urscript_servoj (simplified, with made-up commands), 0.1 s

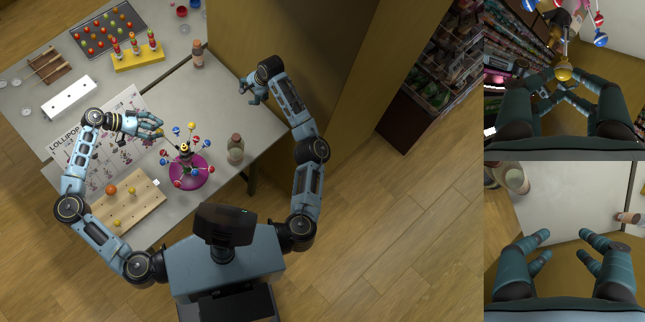R joints 79 30 -53 57 72 -96 -2, 641 -236 271, 17 22 -96, 90 36 24, 40, tips 18 -28 131, 19 28 131, -19 27 131, -19 -28 131. L joints 88 43 -87 67 -28 75 39, 557 107 321, -11 -90 -43, 88 11 -46, 18, tips 19 16 129, 19 -19 130, -19 -5 126, -19 5 126. Torso joints 639. Base. Camera -233 55 1897, 36 -11 -93, -24 -97 3
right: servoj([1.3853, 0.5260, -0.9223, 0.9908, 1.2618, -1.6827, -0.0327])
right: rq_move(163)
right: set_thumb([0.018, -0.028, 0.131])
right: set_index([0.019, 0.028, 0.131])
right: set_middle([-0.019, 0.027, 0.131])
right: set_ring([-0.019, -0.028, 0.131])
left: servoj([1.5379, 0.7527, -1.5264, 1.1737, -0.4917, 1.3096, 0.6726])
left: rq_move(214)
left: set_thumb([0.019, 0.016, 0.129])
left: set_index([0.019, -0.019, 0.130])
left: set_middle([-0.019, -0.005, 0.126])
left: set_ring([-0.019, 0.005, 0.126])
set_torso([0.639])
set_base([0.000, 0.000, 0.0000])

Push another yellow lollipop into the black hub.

right: set_thumb([0.018, -0.029, 0.131])
right: set_ring([-0.019, -0.027, 0.131])
left: servoj([1.5179, 0.7576, -1.5235, 1.1979, -0.4854, 1.2772, 0.6669])
left: rq_move(247)
left: set_thumb([0.018, -0.013, 0.113])
left: set_index([0.019, 0.025, 0.098])
left: set_middle([-0.019, 0.023, 0.104])
left: set_ring([-0.019, -0.024, 0.103])
